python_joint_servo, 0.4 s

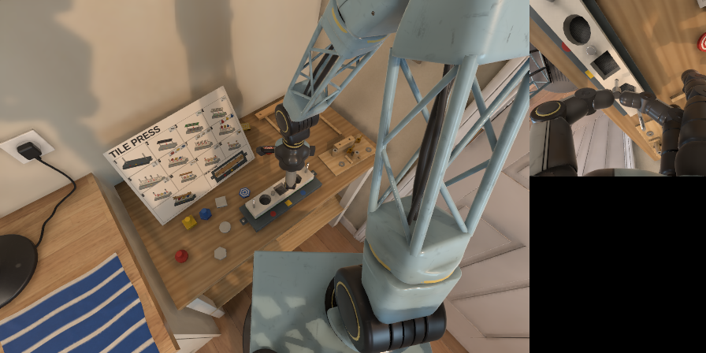R joints -11 21 9 138 -11 22 30, 462 135 913, 1 -1 -100, 100 -1 1, 6, tips 0 -17 158, 30 98 176, 0 12 160, -30 94 177. Torso joints 510. Base. Head 1 59. Camera 8 205 1646, 52 1 -85, 2 -100 0
arm.servo_j([-0.196, 0.359, 0.151, 2.412, -0.185, 0.375, 0.518])
arm.gripper.move(0.006)
arm.move_thumb(0.000, -0.017, 0.158)
arm.move_index(0.030, 0.098, 0.176)
arm.move_middle(0.000, 0.012, 0.160)
arm.move_ring(-0.030, 0.094, 0.177)
torso.move(0.510)
base.move(0.000, 0.000, 0.000)
head.move(0.023, 1.024)

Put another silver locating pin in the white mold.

arm.servo_j([-0.180, 0.376, 0.153, 2.418, -0.183, 0.350, 0.502])
arm.gripper.move(0.000)
arm.move_thumb(0.000, -0.013, 0.156)
arm.move_middle(0.000, 0.005, 0.157)
arm.move_ring(-0.030, 0.095, 0.177)
